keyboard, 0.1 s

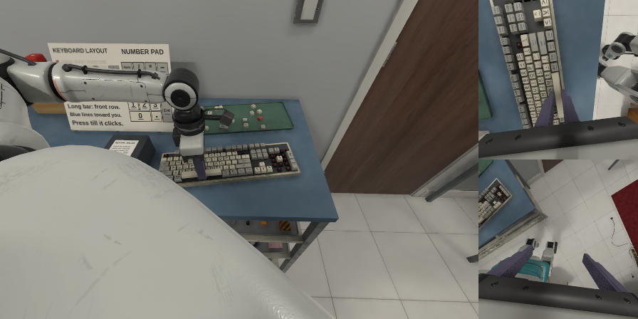R 311 72 -26, 0 100 0, 75 0 -66, 128. L -110 441 340, 0 100 0, 13 0 -99, 17. Base. Head 41 49. Camera 1338, 0 75 66, 100 0 0

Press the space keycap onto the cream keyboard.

L> w1 z15
